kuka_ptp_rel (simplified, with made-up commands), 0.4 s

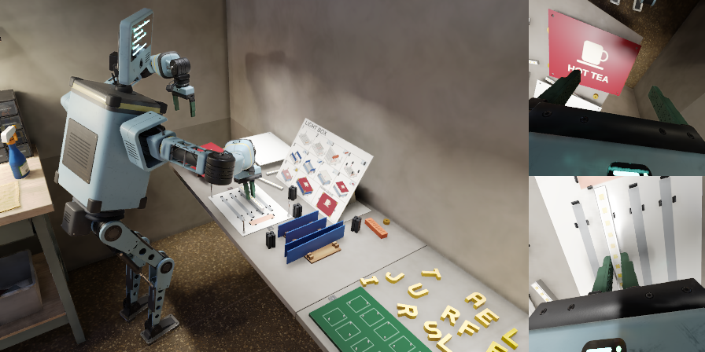R joints 119 89 -112 124 72 -89 -37, 331 -483 897, -8 -25 -96, -96 26 1, 14. L joints 131 11 -80 103 -68 98 -85, 367 -17 1139, 0 -1 -100, -1 100 -1, 110. Torso joints 442. Base. Camera -661 -1490 1842, 63 59 -51, 69 -73 1

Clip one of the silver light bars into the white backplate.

R: PTP_REL {A1 -1.48, A2 -0.06, A3 -0.81, A4 0.23, A5 -1.89, A6 2.42, A7 0.28}
R: GRIP(0.0)
